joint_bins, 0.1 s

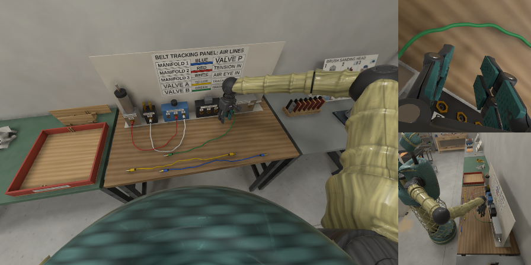R joints 95 42 65 101 -91 -68 29, 748 -192 98, 1 -1 -100, -48 88 -1, 40. Torso joints 781. Base. Head -3 53. Camera 125 -4 782, 60 -3 -80, -5 -100 0

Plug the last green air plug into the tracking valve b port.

127 124 128 133 125 128 123 103 131 128 128 128 128 128
